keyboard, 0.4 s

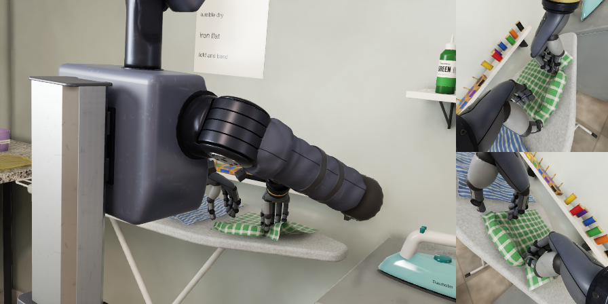R 143 492 1449, 0 100 0, 3 0 100, 0, tips 16 48 121, 24 57 126, 3 57 125, -12 52 121, -27 53 109. L 17 475 1500, 4 100 3, -87 5 -49, 47, tips 15 -16 124, 21 -78 125, 4 -78 125, -13 -79 122, -28 -80 109. Base. Camera 1403, 1 19 98, 100 -7 0

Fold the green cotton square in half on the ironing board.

L> f31 z5 thumb 0 4 0 index 1 -3 0 middle 0 -3 0 ring 0 -4 0 little 0 -4 0
